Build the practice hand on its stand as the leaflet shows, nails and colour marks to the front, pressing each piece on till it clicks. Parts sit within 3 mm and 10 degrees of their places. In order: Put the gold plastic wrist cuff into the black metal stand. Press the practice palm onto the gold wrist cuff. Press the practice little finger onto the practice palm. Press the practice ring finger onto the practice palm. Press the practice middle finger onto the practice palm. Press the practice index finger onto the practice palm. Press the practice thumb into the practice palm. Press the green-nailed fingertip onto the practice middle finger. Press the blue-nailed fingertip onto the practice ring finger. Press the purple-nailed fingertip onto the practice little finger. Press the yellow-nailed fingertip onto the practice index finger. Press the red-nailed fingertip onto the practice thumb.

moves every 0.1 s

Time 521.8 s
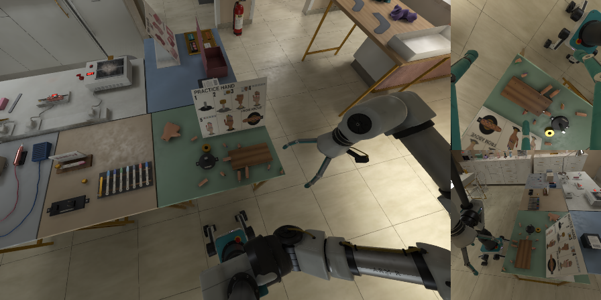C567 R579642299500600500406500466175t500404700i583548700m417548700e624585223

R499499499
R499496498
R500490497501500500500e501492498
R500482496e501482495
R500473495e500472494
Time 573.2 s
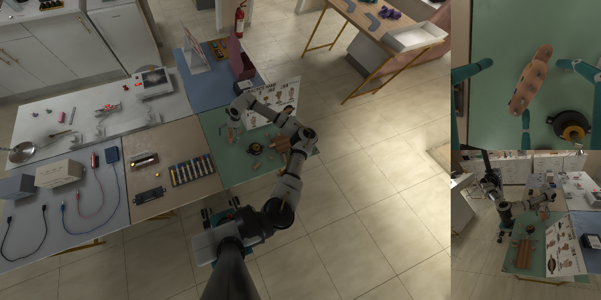C567 R507729378491600501600509503121t500430700i556532700m443533699e591662334

R509500499500499490500
hold
hold
hold
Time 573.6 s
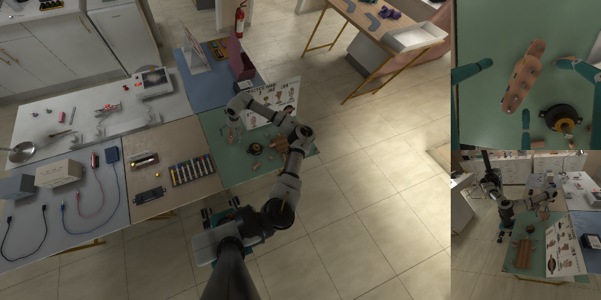C567 R511730378499600500600501504121t500430700i556532700m443533699e589660335

hold
Rt500514500i488494500m510494500
Rt500528500i477487500m523487500
Rt500528500m521488500
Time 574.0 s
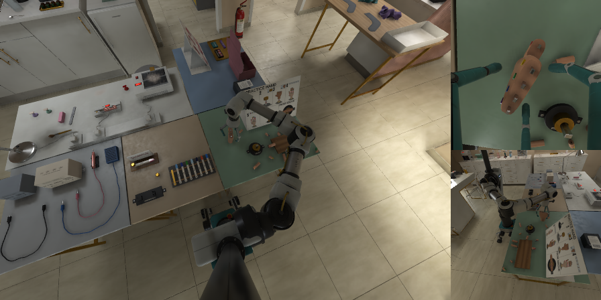C567 R511730378500600500600500504080t500453700i539523700m460523700e589660335

hold
hold
Ri499499500
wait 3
Rt500517500i486492500m514492500
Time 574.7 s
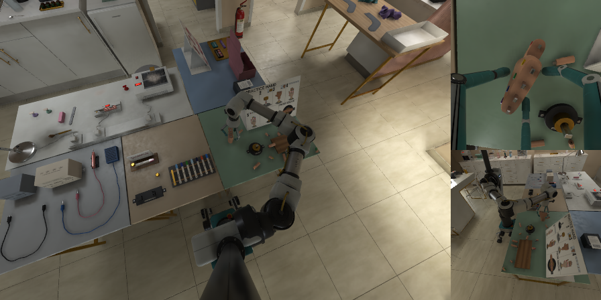C567 R510730378500600500600500504062t500463700i533519700m467519699e589660335

hold
Rt500515500
R500499499t500519498i493495499m508494499
Rt500521496i490492498m511491498
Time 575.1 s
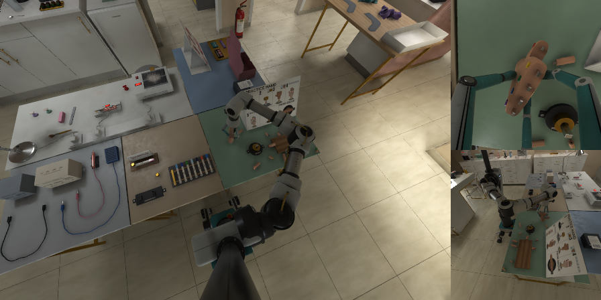C567 R510730379499600500600501504040t500477702i523516701m477517701e589660336

Rt500525493i487488496m514486496
Rt500526491i484483493m517480494
Ri483479492m517476492
Rt500526491i484476492m515474492
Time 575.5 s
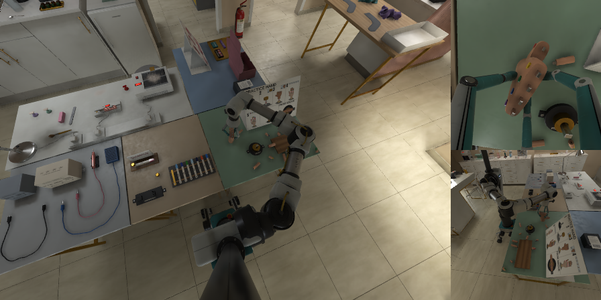C567 R511730379499600500600501504038t500477701i521515700m478515701e589660336

hold
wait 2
R499496499
R500491498500498500500
R503482497500492500500
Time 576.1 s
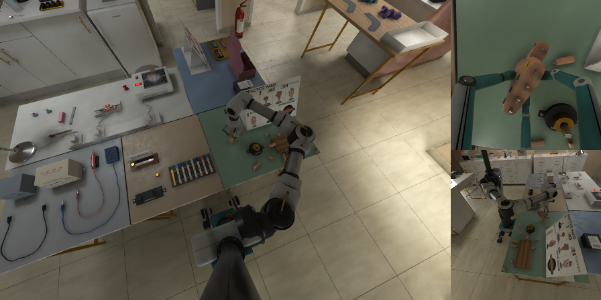C567 R511729378500600500600500505038t500475701i521514700m477513700e589660335

R509473495500484500500
R519466491500470500500
R528464487500457500500
R537465484500448499500
